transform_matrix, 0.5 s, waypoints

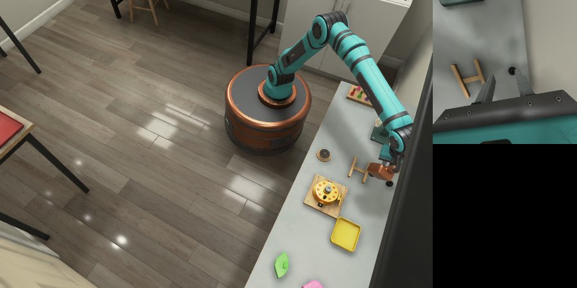R 691 -571 892, 21 9 -97, 98 -4 20, 43. Base. Camera 330 -1342 1952, -26 46 -85, 89 45 -3
matrix: 0.016 0.978 0.206 0.691 0.995 -0.036 0.094 -0.571 0.099 0.204 -0.974 0.892; gripper: 0.043
base: 0.000 0.000 0.000

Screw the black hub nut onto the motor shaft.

matrix: 0.052 0.997 0.054 0.724 0.999 -0.052 -0.005 -0.592 -0.002 0.054 -0.999 0.849
